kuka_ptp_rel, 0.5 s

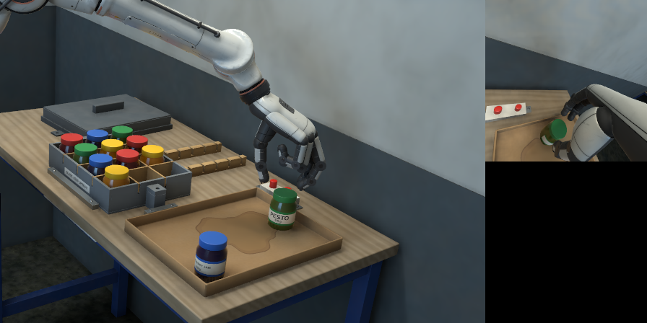R joints 16 35 76 -30 40 20, 797 -234 120, 1 -1 -100, 83 -55 2, 59, tips 21 26 177, 34 107 178, 9 107 178, -14 57 93, -30 56 84. Torso joints 453. Base. Camera 9 -1335 690, 49 79 -38, 87 -48 12

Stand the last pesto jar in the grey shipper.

PTP_REL {A1 0.24, A2 1.60, A3 -2.47, A4 0.47, A5 0.87, A6 -1.18}
GRIP(59.4)
